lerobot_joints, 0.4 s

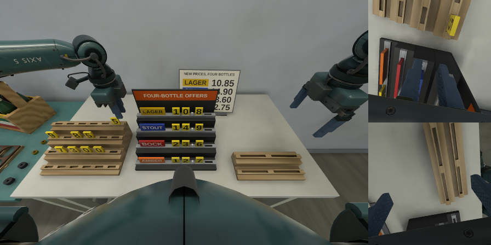R joints 116 77 -105 113 -82 97 -55, 387 -372 245, 1 -1 -100, -100 0 -1, 110. L joints 110 50 -110 104 -79 82 -39, 456 232 201, 0 0 -100, 100 0 0, 22. Torso joints 425. Base. Head 0 48. Camera 108 0 532, 67 0 -74, 0 -100 0
{"right_j1.pos": 115.9, "right_j2.pos": 77.1, "right_j3.pos": -105.5, "right_j4.pos": 112.8, "right_j5.pos": -81.6, "right_j6.pos": 96.8, "right_j7.pos": -54.8, "right_grip.pos": 100, "left_j1.pos": 109.7, "left_j2.pos": 49.6, "left_j3.pos": -110.3, "left_j4.pos": 104.2, "left_j5.pos": -79.1, "left_j6.pos": 82.1, "left_j7.pos": -38.5, "left_grip.pos": 20, "t1.pos": 425.3, "forward.pos": 0.0, "left.pos": 0.0, "turn_left.pos": 0.0, "pan.pos": 0.0, "tilt.pos": 47.9}

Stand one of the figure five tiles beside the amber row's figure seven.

{"right_j1.pos": 115.9, "right_j2.pos": 77.0, "right_j3.pos": -105.4, "right_j4.pos": 112.8, "right_j5.pos": -81.6, "right_j6.pos": 97.0, "right_j7.pos": -54.8, "right_grip.pos": 100, "left_j1.pos": 109.4, "left_j2.pos": 63.9, "left_j3.pos": -113.2, "left_j4.pos": 105.2, "left_j5.pos": -83.6, "left_j6.pos": 82.5, "left_j7.pos": -50.9, "left_grip.pos": 20, "t1.pos": 424.5, "forward.pos": 0.0, "left.pos": 0.0, "turn_left.pos": 0.0, "pan.pos": 0.0, "tilt.pos": 47.9}
